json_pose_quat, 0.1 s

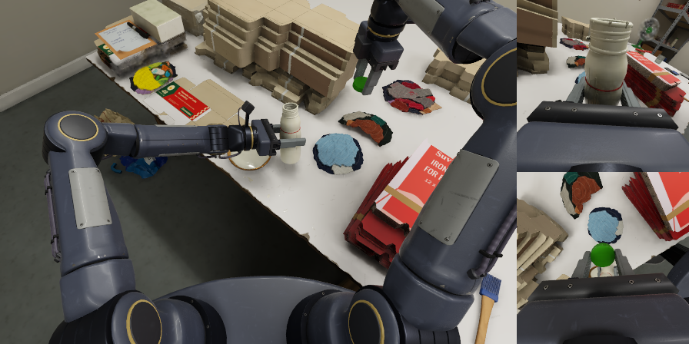R 573 -272 1020, 0 0 -100, -99 -15 0, 43. L 546 -129 866, 16 -98 -15, -95 -19 25, 56. Camera 44 -3 1462, 54 -2 -84, -4 -100 0
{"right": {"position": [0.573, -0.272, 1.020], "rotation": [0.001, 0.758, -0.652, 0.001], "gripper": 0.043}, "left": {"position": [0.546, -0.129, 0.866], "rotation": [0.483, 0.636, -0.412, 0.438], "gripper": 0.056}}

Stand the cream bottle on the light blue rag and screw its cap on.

{"right": {"position": [0.572, -0.273, 1.020], "rotation": [0.001, 0.874, -0.486, 0.000], "gripper": 0.038}, "left": {"position": [0.554, -0.180, 0.867], "rotation": [0.465, 0.609, -0.455, 0.453], "gripper": 0.051}}
